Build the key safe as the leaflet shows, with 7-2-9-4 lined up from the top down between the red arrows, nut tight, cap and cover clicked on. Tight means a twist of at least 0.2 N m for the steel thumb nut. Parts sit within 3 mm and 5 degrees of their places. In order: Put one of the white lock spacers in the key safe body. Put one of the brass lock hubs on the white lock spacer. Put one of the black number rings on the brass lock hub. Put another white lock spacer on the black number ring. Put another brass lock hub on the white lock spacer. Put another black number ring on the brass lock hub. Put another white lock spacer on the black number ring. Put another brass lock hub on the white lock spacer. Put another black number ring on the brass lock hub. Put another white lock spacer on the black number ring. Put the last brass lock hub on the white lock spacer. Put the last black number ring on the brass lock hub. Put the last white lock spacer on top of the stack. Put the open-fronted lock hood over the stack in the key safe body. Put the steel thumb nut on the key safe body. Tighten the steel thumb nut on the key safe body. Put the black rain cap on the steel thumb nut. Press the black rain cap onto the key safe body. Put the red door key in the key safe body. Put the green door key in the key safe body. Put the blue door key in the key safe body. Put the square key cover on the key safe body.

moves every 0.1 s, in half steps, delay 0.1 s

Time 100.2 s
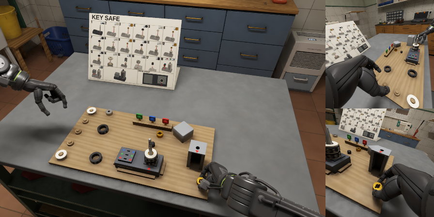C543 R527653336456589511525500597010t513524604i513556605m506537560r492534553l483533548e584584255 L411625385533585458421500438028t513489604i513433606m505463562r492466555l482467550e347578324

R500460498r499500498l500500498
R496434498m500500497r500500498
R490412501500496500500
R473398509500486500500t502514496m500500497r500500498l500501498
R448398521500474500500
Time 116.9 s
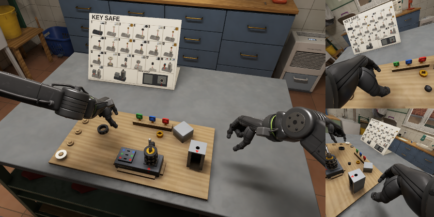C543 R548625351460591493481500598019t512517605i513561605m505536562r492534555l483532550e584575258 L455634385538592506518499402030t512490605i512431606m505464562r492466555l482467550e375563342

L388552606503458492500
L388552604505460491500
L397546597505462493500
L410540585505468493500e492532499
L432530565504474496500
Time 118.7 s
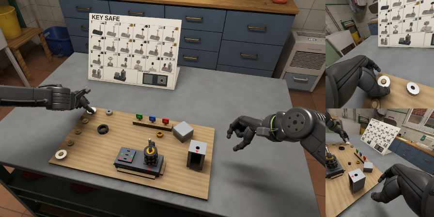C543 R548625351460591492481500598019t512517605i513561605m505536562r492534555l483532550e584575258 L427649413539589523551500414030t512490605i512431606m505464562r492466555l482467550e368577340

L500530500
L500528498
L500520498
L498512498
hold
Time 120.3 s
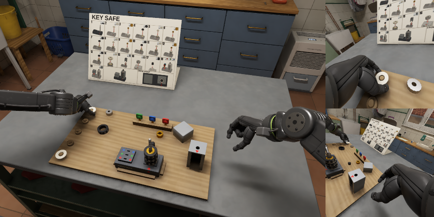C543 R548625351460591492481500598019t512517605i513561605m505536562r492534555l483532550e584575259 L427654413539589523551500414021t513484604i513437605m505464558r491466552l482467547e369580341

Ll500500501
Lt500503500i500498500m500500503r500500502l500500501
Lt500503500i500498500l500500502
hold
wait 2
Lt500496500i500503500
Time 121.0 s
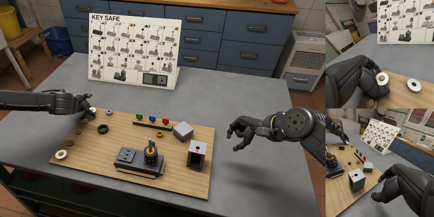C543 R548625351460591492481500598019t512517605i513561605m505536562r492534555l483532550e584575258 L427653413539589523551500414029t513490604i513432605m505464563r492466555l482467550e369580341

Lt500491500i500509500
Lt500498500i500502500
Lt500494499i500506499m500500499r500500499l500500499
Lt500498500i500503500r500500501l500501500
Lt500496500i500504500m500499500
Lt500499500i500501500
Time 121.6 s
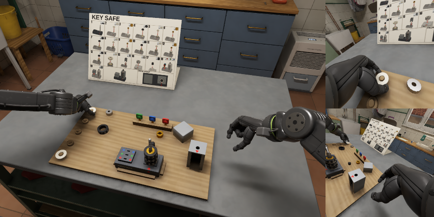C543 R548625351460591492481500598019t512517605i513561605m505536562r492534555l483532550e584575258 L427653413539589523551500414020t513484604i513438605m505464562r492466555l482467550e369580341

Lt501495499i501505499m500500499r500500499l500499499
Lt500490498i501510498m500500497r500500497l501500498
Lt500489498i501511498
Lt500488498i501512498m500500497l501499498
L498494498t501488498m500500497r500500498l501500498
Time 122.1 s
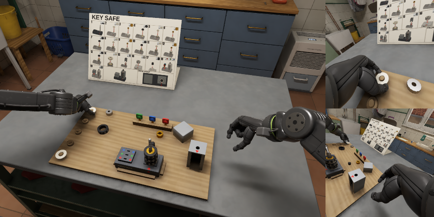C543 R548625351460591492481500598019t512517605i513561605m505536562r492534555l483532550e584575258 L427653413539589523551500414019t512482604i513440605m505463559r492466553l482468548e369580341

L498492498r500500498e502492502
L498486498m500500497r500500498l500500498e502488500
L500480496e500488500
L503478494m500500498r500500498l500500498e498488498
L509474489500502500500m500500498r500500498l500500498e496486496
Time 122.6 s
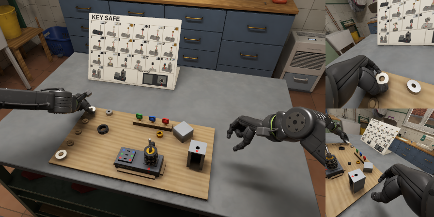C543 R548625351460591492481500598019t512517605i513561605m505536562r492534555l483532550e584575259 L427652413539589523551500414018t512482604i512439605m505463556r492466551l482467546e369578341

L524466474500508500500e496480496
L542458454500516500500m500499498r500499498l500499499e493476495
L566448431500526500500e498470496
L584446413500532498500
L597446404500536498500
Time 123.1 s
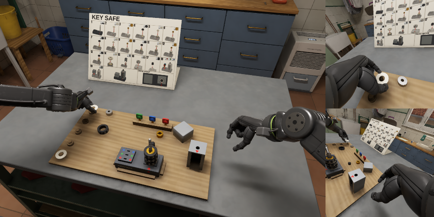C543 R548625351460591492481500598019t512517605i513561605m505536562r492534555l483532550e584575258 L435643405541589520543500410019t512482604i512439605m505462553r492466548l482466544e367573340

L601446400500538498500r500499499l500499499e515470505
L602446397498538500500e525468510
L602444397498538500500e535466513
L602444395498538500500e542464514
L602446395500538500500e548464515
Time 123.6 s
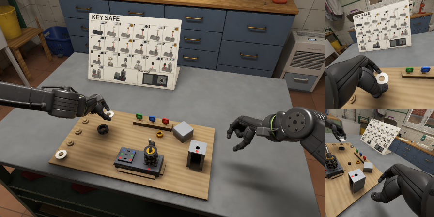C543 R548625351460591492481500598019t512517605i513561605m505536562r492534555l483532550e584575259 L454633386544589509520500402019t512482604i512439605m505462553r492465547l482465543e370568341

L602444395500538500500e558462516
L602446397500538498500e564464516
L601448400498538498500e568462513
L595454404498536498500e569466511
L582466416498532500500e565474510
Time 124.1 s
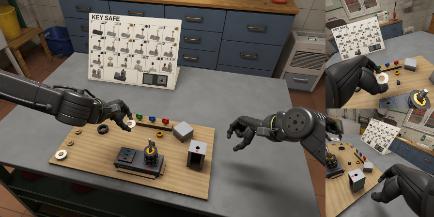C543 R548625351460591492481500598019t512517605i513561605m505536562r492534555l483532550e584575259 L476622365545589498494500400019t512482604i512439605m505462553r492465547l482465543e382560344

L566480431500526500500e555486509
L542494454500518500500e537496506
L522502474500510498500e522502504
hold
L500502496
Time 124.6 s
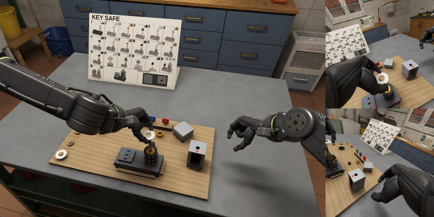C543 R548625351460591492481500598019t512517605i513561605m505536562r492534555l483532550e584576259 L489618351544589489476500403019t512482604i512439605m505462553r492465547l482465543e393556346

hold
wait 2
L500504498
L500510496
L500524496
L498534496
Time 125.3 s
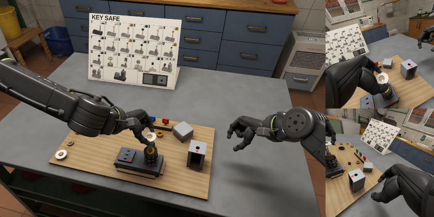C543 R548625351460591492481500598019t512517605i513561605m505536562r492534555l483532550e584576258 L490619351544589489476500403019t512482604i512439605m505462553r492465547l482465543e394558346

L498540498
L498536498
L498530498
L498526498
L498526498
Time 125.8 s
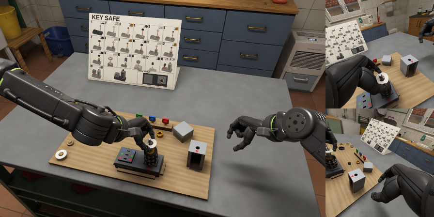C543 R548625351460591492481500598019t512517605i513561605m505536562r492534555l483532550e584576258 L490626351544589489476500403019t512482604i512439605m505462553r492465547l482465543e395562348

L498528498e505514506
L498526498
L498520498
L496512498
hold
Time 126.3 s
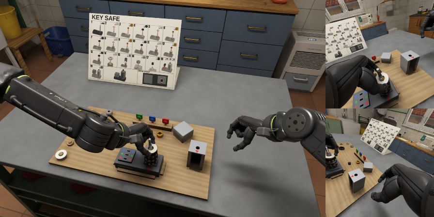C543 R548625351460591492481500598019t512517605i513561605m505536562r492534555l483532550e584575259 L490632351544589489476500403019t512482604i512439605m505462553r492465547l482465543e396566349

hold
hold
R486500505500510500500t500499500i500501500 Lt501492498i501509498r500499499
R475502512500522500500 Lt500497500i500503500r500499500
R452508523500540498500 L498498498t500501500i500499500r500501500
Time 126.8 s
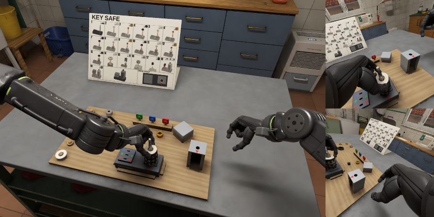C543 R547625352460591494486500599020t512517605i513562605m505537562r492534555l483532550e584575259 L490633351544589489476500403019t512482604i512439605m505462553r492464547l482465543e396566349

R435512533500556498500 L498494498t500501500r500501500
R418514540500568498500 L498486498t500502500i500498500
R408514547500576498500 L494474501498502500500t500502500i500498500
R404514550502578498500 L479462508498506500500t500505500i500495500m500500501r500500501l500500501
R405514554504580498500 L456452518500510498500t500504500m500501505r500501503l501502502
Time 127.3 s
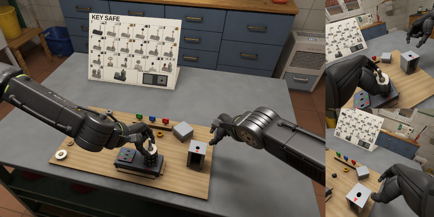C543 R531629361463592510532502595020t512517605i513562605m505537562r492534555l483532550e580571271 L489629351544589488475499403024t512485604i512436605m505462553r492465547l482465543e394564348

R405518554504582498500e433504641 L421460534500518498500m500502506l500501504e394474468
R403522554504582498500e410504652 L388472547500526496500m500501506r500501505l500501503e367478451
R401528552502582498500e385490658 L361488558498534496500m500500505l500499504e349488432
R400534550500582498500e358478653 L349496563497536494500r500500503l500501504e354508424
R406538549500580498500e337472639 L350500565497536494500r499500503e370516422
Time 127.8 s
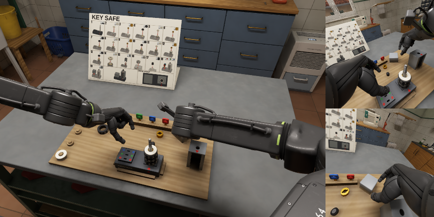C543 R512635373475592530579501562020t512517605i513562605m505537562r492534555l483532550e562570302 L466624361542588479457499410028t512488604i512433605m505463561r492466553l482466548e367560337

R412540547500576496500e325474620 L356500564499534494500m500500501l500500501e392540428
R424546540500566496500e330486593 L358498566500534496500l500500501e409562437
R435554533500556498500e346504569 L356500564500536496500r500500501e428572445
R454550523500540498500e388518543 L353500563498540496500e450564459
R473540513500524500500e432524525 L355500561497540494500e473548474
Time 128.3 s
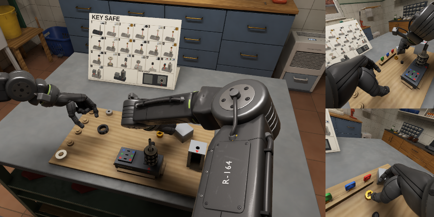C543 R497645382492593537598500520020t512517605i513562605m505537562r492534555l483532550e529568321 L435625375538586468437499423028t512488604i512433605m505463562r491467555l482467550e348572323

R490524503 L371498555497536494500e491530493
L390498545498532496500
L421498532500524498500
L450498519500516500500
L475500509
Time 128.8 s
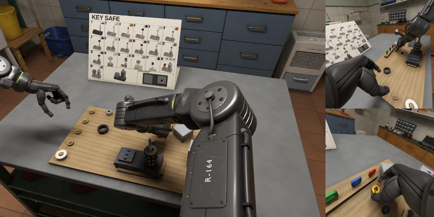C543 R495648383494593537599500516020t512517605i513562605m505537562r492534555l483532550e526571322 L412625384534585459422501437028t512488604i512433605m505463562r492467556l482467550e347577323

L490500503
L500498498500502500500
L502498498
hold
hold
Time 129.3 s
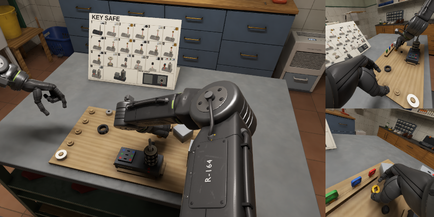C543 R495648383494593537599500516020t512517605i513562605m505537562r492534555l483532550e526571322 L411625385533585458421501438028t512488604i512433605m505463562r492467556l482467550e347577323

hold
hold
R504500498 L506498495
R506500497
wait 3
R502502498500502500500
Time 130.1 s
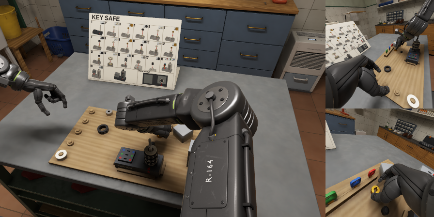C543 R496648383494593537599500516020t512517605i513562605m505537562r492534555l483532550e526571322 L411625385533585458421501438028t512488604i512433605m505463562r492467556l482467550e347577323

R504508498
R504518498500504500500
R504524498
R504524498
R502518498
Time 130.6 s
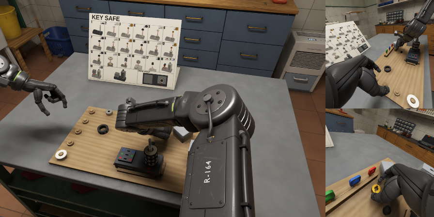C543 R496652383495593537599500514020t512517605i513562605m505537562r492534555l483532550e526573322 L411625385533585458421501438028t512488604i512433605m505463562r492467556l482467550e347577323

R502510496
hold
hold
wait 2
R500500498t500506500i500495500
R498498498t500511500i500489500
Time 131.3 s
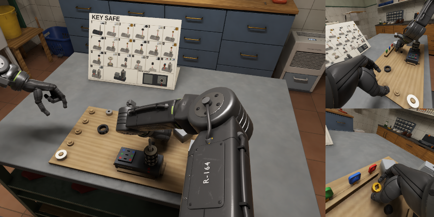C543 R496653383495593537599500514019t512517605i513561605m505537562r492534555l483532550e525574323 L411625385533585458421501438028t512488604i512433605m505463562r492467556l482467550e347577323

Rt500504500i500497500
R498498496t501509498i501492498m500500498r500500499l500501499
Rt502513496i502487496m500500497r500500497l500500498
Rt502515496i502486496
R502494498i502486496m500500497l501500498
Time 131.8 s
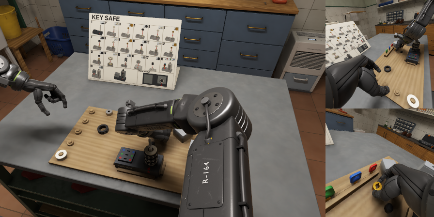C543 R496653382495593537599500514010t513524604i513556605m505537560r492534553l482533548e525575323 L411625385533585458421501438028t512488604i512433605m505463562r492467556l482467550e347577323

R502488498t501514496m500500497r500500498l501500498
R501470494500496500500r500500498
R501452488500490500500m500500497r500500498l500500498e513460493
R500428476500478500500
R498412464502464500500m500500498r499500498l500500498
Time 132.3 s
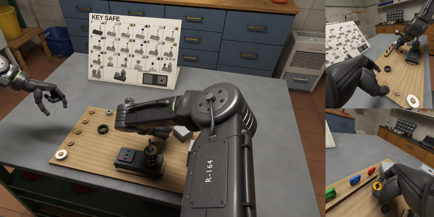C543 R496648382494593537599500517010t512524604i513555605m505537556r492534551l483533546e526572322 L411625385533585458421501438028t512488604i512433605m505463562r492467556l482467550e347577323

R495408450502448500500m500500498r499500498e558412460
R494410438500436500500e563410450
R491416433500430500500e569418441
R491422431498428500500m500501499r500501499l500501499e574428432
R491426431498428500500e577442428 L502498498
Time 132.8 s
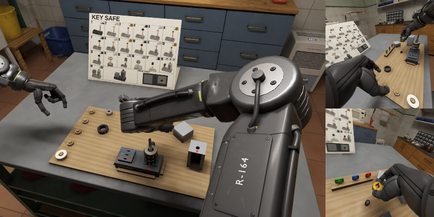C543 R494629369478593531581499559010t512524604i513555605m505537554r492534549l482533544e541551311 L411625385533585458421501438028t512488604i512433605m505463562r492467556l482467550e347577323

R491428433498428500500e577452422
R491436433500426500500e577464420
R492446435500428500500e571474423
R492464440500434500500e560488434
R493482448500444502500e545500449
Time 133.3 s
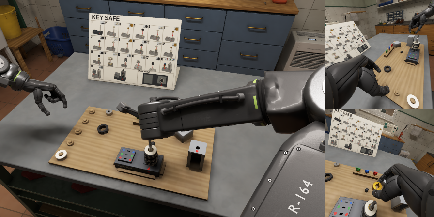C543 R491616355467593516542499591010t512524604i513555605m505538553r492534548l482534544e556543295 L411625385533585458421501438028t512488604i512433605m505463562r492467556l482467550e347577324

R494498464500460502500
R498504478500476502500
R499504488500488500500
hold
hold
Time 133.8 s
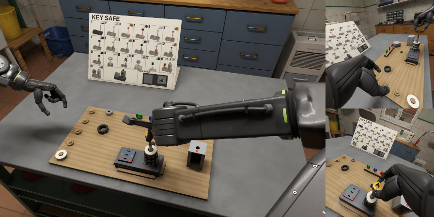C543 R490617351464593510524499597010t512524604i513555605m505538553r492534548l482534544e561544291 L411625385533585458421501438028t512488604i512433605m505463562r492467556l482467550e347577324

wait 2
R502502498498502502500
R502506496
R502512496496502502500
R502520496498502500500
R502528498
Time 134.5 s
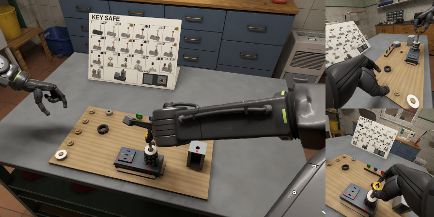C543 R490618350463593509525501597010t512524604i513555605m505538553r492534548l482534544e561545291 L411625385533585458421501438028t512488604i512433605m505463562r492467556l482467550e347577324

R502534498
R502536498
R502536496
R502536496
R502534496
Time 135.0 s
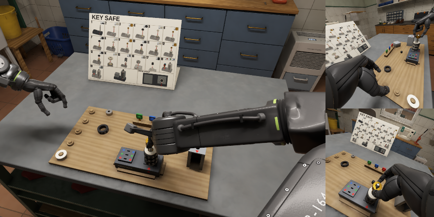C543 R490624350463593508526501597010t512524604i513555605m505538553r492534548l482534544e561550294 L411625385533585458421501438028t512488604i512433605m505463562r492467556l482467550e347577324

R502528498
R502522498
hold
hold
hold
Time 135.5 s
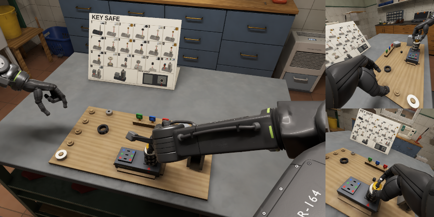C543 R490630350463593508526501597010t512524604i513556605m505538553r492534548l482534544e562554297 L411625385533585458421501438028t512488604i512433605m505463562r492467556l482467550e347577323

hold
Rt501507498i501493498 L516510498500498502500t500503500i500498500
Rt501500500i500499500 L536522502502492502500
Rt500499500i500501500 L567546505504486504500
R502496498t500499500i500502500 L593566509507480505500
R502488498t500498500i500502500 L612578511507476507500e549506545
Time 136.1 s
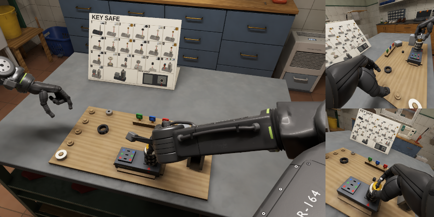C543 R490630350464593508526501597013t513522605i513557605m505538553r492534548l482534544e562554297 L418630386534586461424500435031t512491604i512431605m505463562r492467556l482467550e350578327

R502476498t500497500i500503500e500492496 L618582511507472507500e558502555
R508458497e510474477 L607574510507474505500e561498552
R518444496500496502500t500497500m500499504r500500502l500500502 L591562507506478503500
R546444497500490502500m500500505r500501504l500499503e544488433 L563542504506486503500
R576454497500482502500t500498500m500500505r500500504e566520413 L538524500
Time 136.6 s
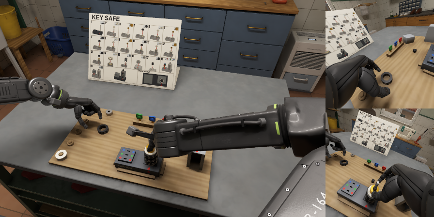C543 R492623351463593508525501597017t512519604i513560605m505537555r492534549l482534544e565550291 L440646389536588469436499423032t512491604i512431605m505463562r492467556l482467550e361578336

R612478499502476502500m500500505l500499504e586562393 L520510498504496502500
R637500501502470502500m500499504r500500502e587586383
R653514501502466502500m500500502r500500502l500501502e573596384 L504500498
R657520501502464502500m500500502l501500501e550580399 L500500500500498500500
R655520499502464502500r500500502l501500501
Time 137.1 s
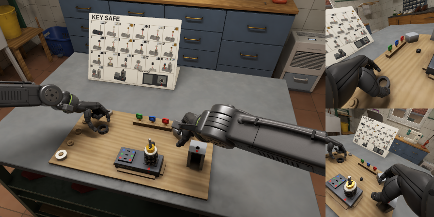C543 R517621351461592501506501600019t512518604i513561605m505537561r492534553l482533549e581566267 L443648389536589472438500421032t512491604i512431605m505463562r492467556l482467550e363577338

R645518500502466502500
R625514500502472502500 L500498498
R600510500502476500500r500499501
R568506499502484500500
R540502498502488500500
